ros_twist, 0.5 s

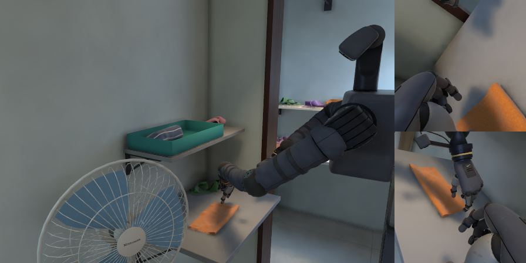R 451 -212 872, 3 24 -97, 77 61 17, 33, tips 15 14 124, 15 80 125, 6 43 75, -10 40 66, -22 39 59. L 594 -79 805, 30 0 -95, -4 100 -1, 33, tips 15 -14 125, 15 -80 125, 6 -43 74, -10 -40 66, -22 -39 60. Base. Camera 19 1109 1419, 52 -83 -21, -85 -53 0

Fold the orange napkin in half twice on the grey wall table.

right_twist: {linear: {x: 0.000, y: 0.000, z: 0.000}, angular: {x: 0.00, y: 0.00, z: 0.00}}
right_gripper: {position: 0.033}
right_thumb: {thumb_x: 0.000, thumb_y: 0.000, thumb_z: 0.000}
right_index: {index_x: 0.000, index_y: 0.000, index_z: 0.000}
right_middle: {middle_x: 0.000, middle_y: 0.000, middle_z: 0.000}
right_ring: {ring_x: 0.000, ring_y: 0.000, ring_z: 0.000}
right_little: {little_x: 0.000, little_y: 0.000, little_z: 0.000}
left_twist: {linear: {x: 0.001, y: 0.008, z: -0.049}, angular: {x: 0.00, y: -0.02, z: 0.03}}
left_gripper: {position: 0.033}
left_thumb: {thumb_x: 0.000, thumb_y: 0.000, thumb_z: 0.000}
left_index: {index_x: 0.000, index_y: 0.000, index_z: 0.000}
left_middle: {middle_x: 0.000, middle_y: 0.000, middle_z: 0.000}
left_ring: {ring_x: 0.000, ring_y: 0.000, ring_z: 0.000}
left_little: {little_x: 0.000, little_y: 0.000, little_z: 0.000}
cmd_vel: {linear: {x: 0.000, y: 0.000}, angular: {z: 0.000}}
